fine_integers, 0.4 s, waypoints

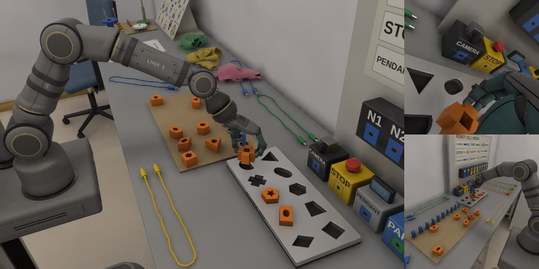R 565 -189 95, -1 0 -100, 77 -63 -1, 38, tips 12 13 105, 20 64 106, 6 64 105. Base. Camera 247 -823 635, 25 79 -56, 93 -35 -7
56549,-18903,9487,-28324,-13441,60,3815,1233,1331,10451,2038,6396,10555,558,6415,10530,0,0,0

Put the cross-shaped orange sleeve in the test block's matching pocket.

57454,-23155,6623,-29100,-11936,-54,2366,1465,3602,9960,1893,5177,10348,513,5272,10230,-1,5,0
